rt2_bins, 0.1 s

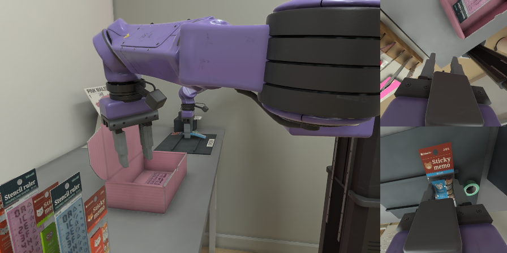R 451 -488 25, -1 1 -100, -4 -100 -1, 47. L 446 265 181, -1 -14 -99, -75 -65 10, 40. Base. Camera 267 735 358, 14 -96 -23, -99 -14 -1

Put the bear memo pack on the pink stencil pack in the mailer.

0 126 142 137 128 128 137 128 128 128 128 128 128 128 145 128 128 128
